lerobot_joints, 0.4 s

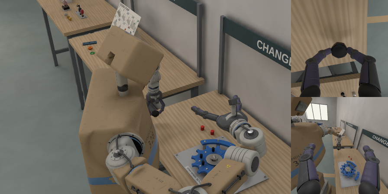R joints 106 56 -95 107 4 56 -167, 321 -85 638, -29 95 -7, 96 29 2, 126, tips 0 -74 146, 0 74 147. L joints -48 68 25 71 -62 -6 70, 103 665 81, 0 0 -100, -97 -25 0, 37, tips 0 26 146, 0 -27 146. Torso joints 735. Base. Camera 144 -1128 1365, -4 84 -55, 100 0 -7
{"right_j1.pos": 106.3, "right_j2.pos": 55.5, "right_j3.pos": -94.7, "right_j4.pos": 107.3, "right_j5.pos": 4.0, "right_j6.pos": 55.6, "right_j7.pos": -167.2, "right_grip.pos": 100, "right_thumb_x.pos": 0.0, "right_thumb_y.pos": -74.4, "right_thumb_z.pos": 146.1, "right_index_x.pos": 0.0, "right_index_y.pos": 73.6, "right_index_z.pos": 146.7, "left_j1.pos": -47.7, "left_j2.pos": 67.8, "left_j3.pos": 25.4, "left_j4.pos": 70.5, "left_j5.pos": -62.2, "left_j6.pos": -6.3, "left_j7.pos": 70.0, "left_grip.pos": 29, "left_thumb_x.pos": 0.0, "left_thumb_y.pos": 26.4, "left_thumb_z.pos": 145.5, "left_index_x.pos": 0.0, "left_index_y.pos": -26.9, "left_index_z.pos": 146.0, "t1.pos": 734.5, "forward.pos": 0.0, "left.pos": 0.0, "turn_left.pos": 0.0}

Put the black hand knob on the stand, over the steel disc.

{"right_j1.pos": 106.3, "right_j2.pos": 55.5, "right_j3.pos": -94.7, "right_j4.pos": 107.4, "right_j5.pos": 3.9, "right_j6.pos": 55.5, "right_j7.pos": -167.2, "right_grip.pos": 100, "right_thumb_x.pos": 0.0, "right_thumb_y.pos": -74.4, "right_thumb_z.pos": 146.1, "right_index_x.pos": 0.0, "right_index_y.pos": 73.6, "right_index_z.pos": 146.8, "left_j1.pos": -43.5, "left_j2.pos": 69.6, "left_j3.pos": 23.8, "left_j4.pos": 93.9, "left_j5.pos": -69.4, "left_j6.pos": -15.9, "left_j7.pos": 92.0, "left_grip.pos": 18, "left_thumb_x.pos": 0.0, "left_thumb_y.pos": 10.8, "left_thumb_z.pos": 140.7, "left_index_x.pos": 0.0, "left_index_y.pos": -3.5, "left_index_z.pos": 138.1, "t1.pos": 734.3, "forward.pos": 0.0, "left.pos": -0.1, "turn_left.pos": 0.0}
